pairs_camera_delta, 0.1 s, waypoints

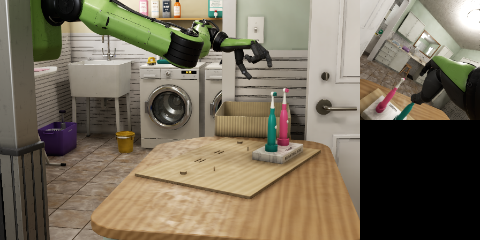R 248 -159 1606, 48 87 -5, 80 -46 -39, 39, tips 15 9 124, 15 84 125, 6 43 74, -10 40 66. Base. Camera 1292, -1 -98 -19

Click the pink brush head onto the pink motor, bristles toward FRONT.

position x=-1 y=-1 z=-4 rotation rx=-14.4 ry=-7.7 rz=+5.8 grip=-1 thumb thumb_x=+0 thumb_y=+0 thumb_z=+0 index index_x=+0 index_y=+0 index_z=+0 middle middle_x=+0 middle_y=+0 middle_z=-1 ring ring_x=+0 ring_y=+0 ring_z=+0 | base forward=+0 left=+0 turn_left=+0.0
